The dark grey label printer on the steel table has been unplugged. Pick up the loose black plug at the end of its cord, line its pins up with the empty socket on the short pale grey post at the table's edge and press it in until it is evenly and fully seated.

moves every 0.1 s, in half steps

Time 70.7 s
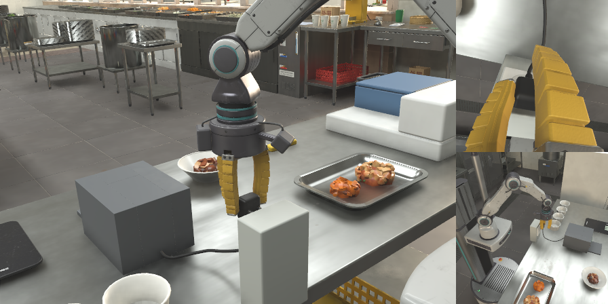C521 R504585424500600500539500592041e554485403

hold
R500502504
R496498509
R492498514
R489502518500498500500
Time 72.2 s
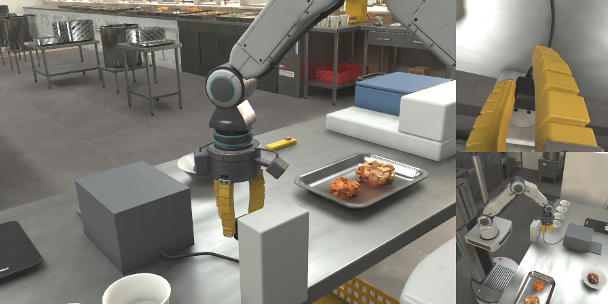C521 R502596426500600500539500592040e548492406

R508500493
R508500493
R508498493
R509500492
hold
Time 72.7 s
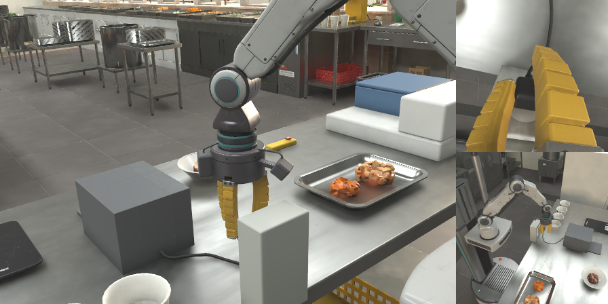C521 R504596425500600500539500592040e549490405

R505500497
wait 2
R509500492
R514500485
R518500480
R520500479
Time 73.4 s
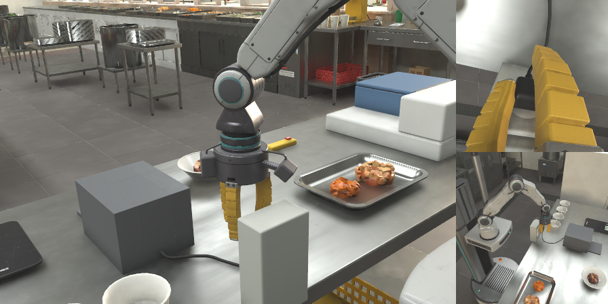C521 R505596423499600501539500592040e550489404

R523502475
R525502471
R529502469
R527502470
hold
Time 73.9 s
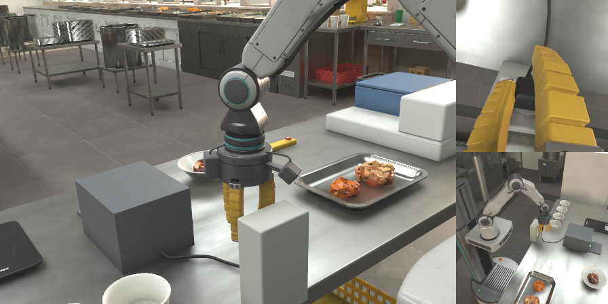C521 R506596422497600501539500592040e551487403

hold
R520502479
R512502488
R505502497
R500502504
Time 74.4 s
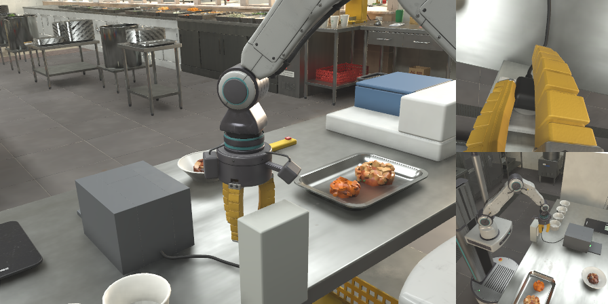C521 R506596422498600501539500592040e551488403

R499500505
R499500503499498498500
R499500505
hold
R499500505500498500510
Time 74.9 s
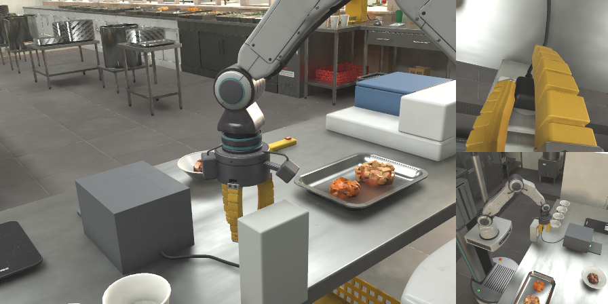C521 R506596422500600500539500592040e550489404

R499500505500498500508
hold
hold
hold
R502500499500500500500
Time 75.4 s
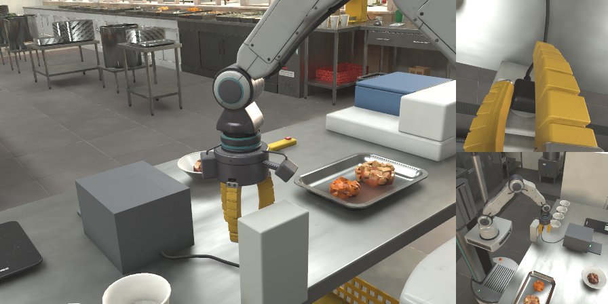C521 R505596423500600500538500592048e550489404

hold
R501496502
R499488503500500500504
R497472506
R494454510501502502512
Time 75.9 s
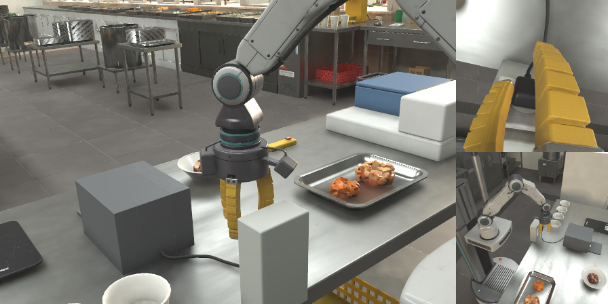C521 R505594423500600500538500592048e551488404

R492434514503502505500
R490420515502502508520
R488412519506502515500
R485414522510504524515
R484422523515504533500
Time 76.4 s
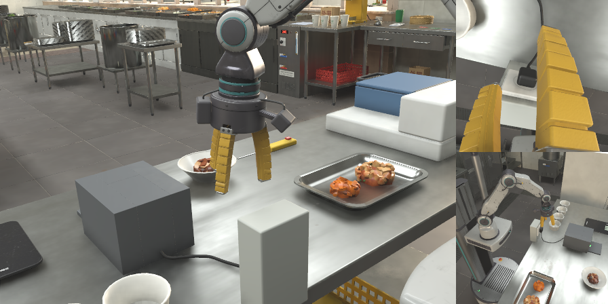C521 R501573427489599505541500591079e561480400

R482430524518504538513
R484444523518502538500
R486456520517502537506
R490470515513502530500
R495482512508502518500
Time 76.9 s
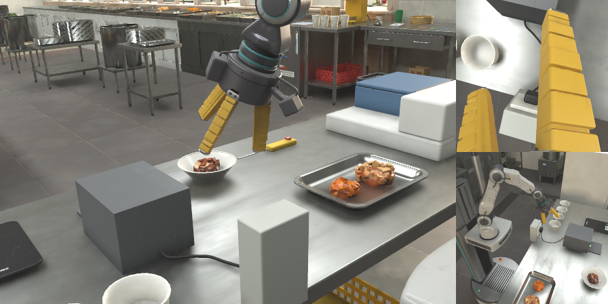C521 R497559432458589520543500590095e574472395

R498492508505500509500
hold
R501500502500500500500
hold
hold
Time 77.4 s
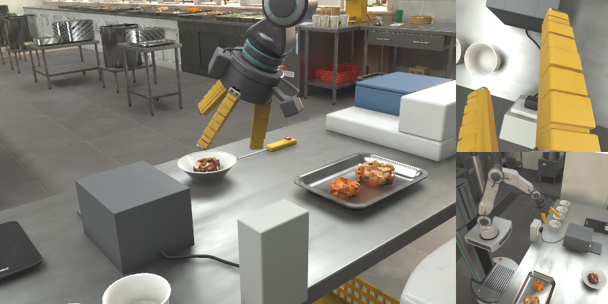C521 R497558433455587522543499590095e575471395

hold
hold
hold
hold
hold
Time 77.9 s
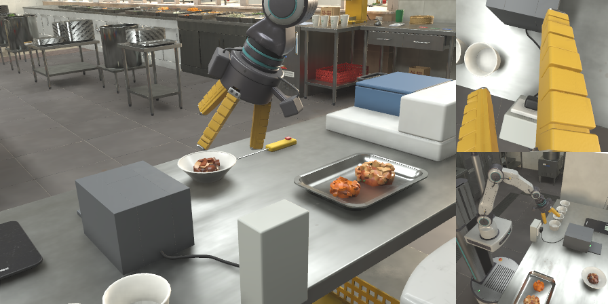C521 R497558433455587522543499590095e575471395

done
